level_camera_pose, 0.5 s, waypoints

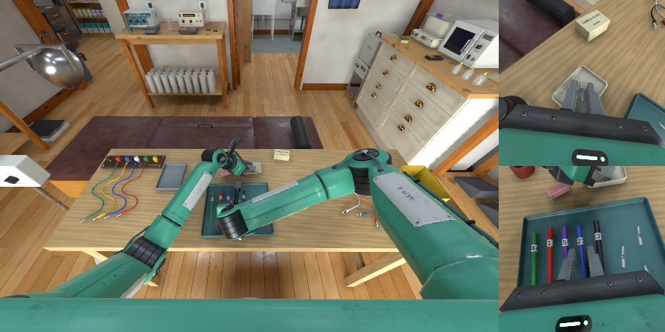R -52 639 374, -5 72 69, 100 0 7, 20. L 9 640 563, 65 65 38, 51 0 -86, 16. Camera 659, 0 75 66, 100 0 0
R487660343495572569600500507020 L502660391565565538551500414016

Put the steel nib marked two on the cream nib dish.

R487648340495572569600500507023 L499648389565565538551500414018
